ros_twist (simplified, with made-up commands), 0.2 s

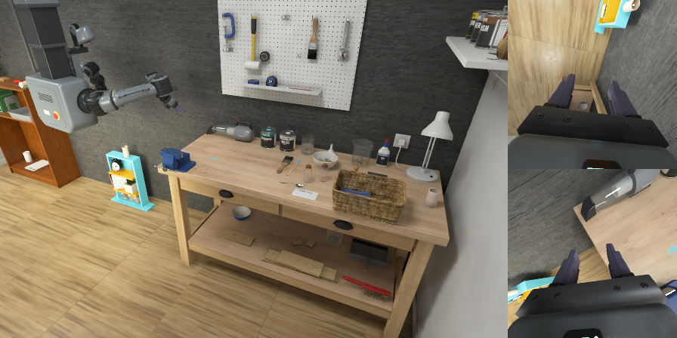R 561 -292 1134, 64 -16 -75, -24 -97 0, 50. L 404 230 1105, 20 0 -98, 97 17 19, 62. Base. Camera -878 -1738 1812, 74 45 -50, 52 -86 0

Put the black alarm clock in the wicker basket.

right_twist: {linear: {x: 0.000, y: 0.000, z: 0.000}, angular: {x: 0.00, y: 0.00, z: 0.00}}
right_gripper: {position: 0.050}
left_twist: {linear: {x: 0.000, y: 0.000, z: 0.000}, angular: {x: 0.00, y: 0.00, z: 0.00}}
left_gripper: {position: 0.062}
cmd_vel: {linear: {x: -0.047, y: 0.301}, angular: {z: 0.10}}
